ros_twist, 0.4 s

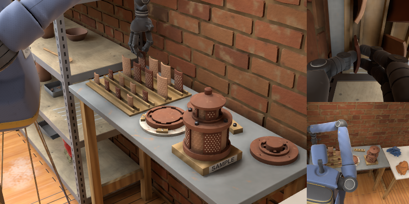R 642 358 111, -7 -2 -100, -92 -39 7, 0, tips 0 -12 177, 15 11 178, -15 11 178. Base. Camera 332 -1576 826, 16 88 -45, 98 -20 -3

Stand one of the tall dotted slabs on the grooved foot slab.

twist: {linear: {x: -0.001, y: -0.022, z: 0.215}, angular: {x: 0.01, y: 0.00, z: 0.02}}
gripper: {position: 0.000}
thumb: {thumb_x: 0.000, thumb_y: 0.000, thumb_z: 0.000}
index: {index_x: 0.000, index_y: 0.000, index_z: 0.000}
middle: {middle_x: 0.000, middle_y: 0.000, middle_z: 0.000}
cmd_vel: {linear: {x: 0.000, y: 0.000}, angular: {z: 0.000}}
